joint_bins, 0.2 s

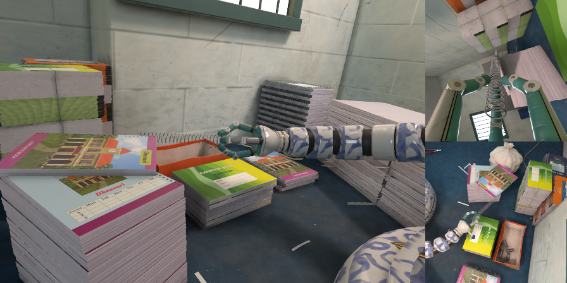R joints -24 -1 19 18 144 -17 119, 663 16 242, 46 89 -1, -68 35 -64, 19, tips 0 -20 146, 14 9 145, -13 7 145. Torso joints 46. Camera 140 490 480, 73 -61 -33, -61 -78 9

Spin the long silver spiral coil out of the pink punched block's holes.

142 129 121 129 107 126 55 6 128 129 127 128 128 128 128 128 128 128
